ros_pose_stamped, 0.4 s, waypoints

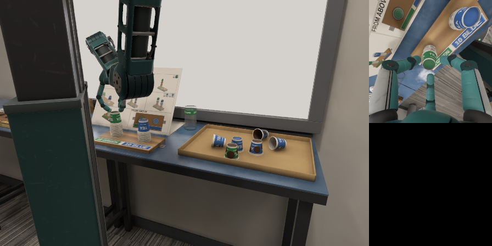R 11 391 135, 0 0 -100, -53 -85 -1, 47, tips 0 -32 152, 27 16 152, -27 16 152. Base. Camera -27 -532 356, 31 90 -31, 94 -33 -1
pose: {position: {x: 0.0110, y: 0.3912, z: 0.1345}, orientation: {x: -0.961, y: 0.277, z: 0.000, w: 0.003}}
gripper: {position: 0.0466}
thumb: {thumb_x: 0.0000, thumb_y: -0.0320, thumb_z: 0.1522}
index: {index_x: 0.0273, index_y: 0.0157, index_z: 0.1522}
middle: {middle_x: -0.0270, middle_y: 0.0156, middle_z: 0.1518}
base: {forward: 0.0000, left: 0.0000, turn_left: 0.000}

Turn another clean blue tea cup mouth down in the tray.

pose: {position: {x: 0.1345, y: 0.3231, z: 0.1350}, orientation: {x: -0.920, y: 0.393, z: 0.005, w: -0.014}}
gripper: {position: 0.0595}
thumb: {thumb_x: 0.0000, thumb_y: -0.0385, thumb_z: 0.1530}
index: {index_x: 0.0332, index_y: 0.0191, index_z: 0.1531}
middle: {middle_x: -0.0323, middle_y: 0.0186, middle_z: 0.1526}
base: {forward: 0.0002, left: -0.0001, turn_left: 0.000}
